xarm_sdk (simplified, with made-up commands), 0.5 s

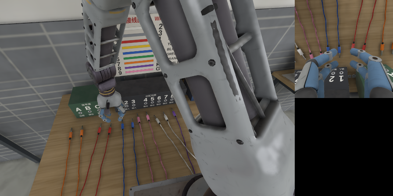R 637 266 125, -5 1 -100, 2 100 1, 32, tips 18 -24 147, 18 24 147, -18 24 147, -18 -24 147. Base. Head -10 47. Camera 251 176 637, 67 -12 -73, -17 -99 0
arm.set_servo_cartesian([637.3, 265.9, 125.2, 179.7, -2.7, 178.6])
arm.set_gripper_position(214)
arm.move_thumb(18.4, -23.9, 146.9)
arm.move_index(18.4, 23.9, 146.7)
arm.move_middle(-18.4, 23.9, 146.7)
arm.move_ring(-18.4, -23.6, 146.7)
base.move(0.0, 0.0, 0.0)
head.move(-9.8, 46.8)

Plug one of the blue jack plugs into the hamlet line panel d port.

arm.set_servo_cartesian([630.2, 195.4, 82.8, 179.9, -2.8, 178.2])
arm.set_gripper_position(216)
arm.move_index(18.4, 24.2, 146.8)
arm.move_middle(-18.4, 24.2, 146.8)
arm.move_ring(-18.4, -24.4, 146.8)
base.move(0.0, -0.1, 0.0)
